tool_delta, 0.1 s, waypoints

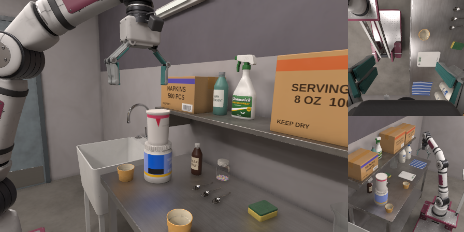R -80 12 495, 0 100 -1, 82 0 57, 120. Camera 1408, 0 17 98, 100 -2 0

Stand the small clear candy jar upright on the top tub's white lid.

R513518519500501500485
